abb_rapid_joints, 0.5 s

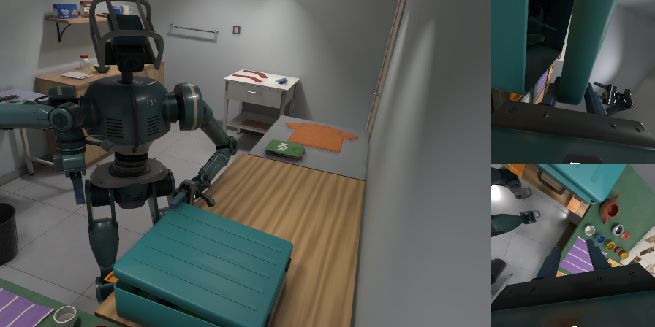R joints 112 50 -96 112 -78 91 -28, 431 -194 1119, 11 2 -99, 99 0 11, 50. L joints -25 41 -26 130 -22 4 -44, 335 79 954, 70 -71 0, 6 6 100, 42. Torso joints 437. Base. Camera 1319 -182 1646, -79 42 -45, 42 90 9
T_ROB_R: MoveAbsJ [112.3,49.7,-95.7,111.7,-77.8,91.2,-28.4], vmax, fine, tool0;
T_ROB_R: g_MoveTo 50.2;
T_ROB_L: MoveAbsJ [-24.9,40.8,-26.4,130.1,-21.5,3.7,-43.6], vmax, fine, tool0;
T_ROB_L: g_MoveTo 41.9;
Set_torso [437.4];
Set_base [0.0,0.0,0.0];

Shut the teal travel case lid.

T_ROB_L: MoveAbsJ [-26.7,38.0,-28.2,130.2,-25.3,3.3,-47.5], vmax, fine, tool0;
T_ROB_L: g_MoveTo 41.6;
